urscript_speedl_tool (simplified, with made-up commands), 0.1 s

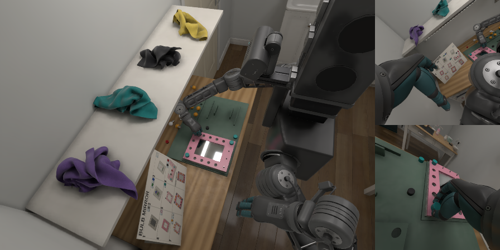R -75 1193 710, -1 100 0, 73 1 -69, 18, tips 15 30 124, 24 63 126, 6 64 126, -10 40 61. L 140 675 120, 0 100 0, 93 0 -36, 96, tips 15 12 123, 21 -106 124, 4 -106 125, -13 -107 122. Base. Camera 1250, -9 84 54, 99 11 0

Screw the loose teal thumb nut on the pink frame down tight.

right: speedl(in_tool([0.000, 0.000, 0.000, 0.00, 0.01, 2.04]), a=5)
right: rq_move(247)
right: set_thumb([0.002, 0.020, -0.009])
right: set_index([0.000, 0.000, 0.000])
right: set_middle([0.003, -0.006, -0.013])
right: set_ring([0.000, 0.000, -0.017])
left: speedl(in_tool([0.000, 0.000, 0.000, 0.00, 0.00, 0.00]), a=5)
left: rq_move(0)
left: set_thumb([0.000, 0.000, 0.000])
left: set_index([0.000, 0.000, 0.000])
left: set_middle([0.000, 0.000, 0.000])
left: set_ring([0.000, 0.000, 0.000])
set_base([0.000, 0.000, 0.00])
